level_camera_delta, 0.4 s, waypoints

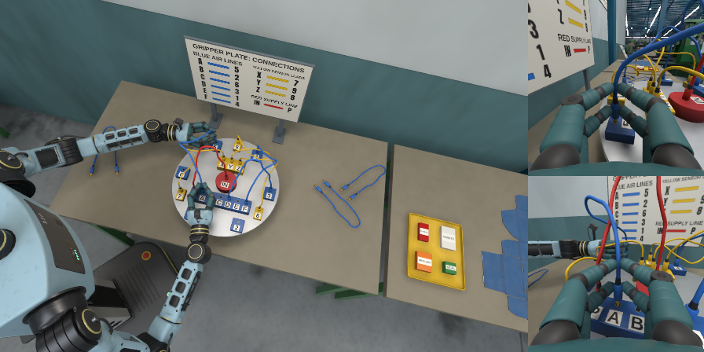R -152 980 392, -5 -3 100, 100 0 5, 2, tips 18 -6 132, 19 13 132, -19 14 131, -19 -9 131. L -132 996 617, 100 0 -6, -6 0 -100, 2, tips 18 8 132, 19 -10 132, -19 -12 131, -19 10 130. Base. Camera 1939, 6 91 41, 100 -7 0

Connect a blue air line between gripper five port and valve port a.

R500508507500500500498t500525485i500463476m500467480r500531479 L506508500500500500498t500474485i500536477m500532480r500468480 B500500500
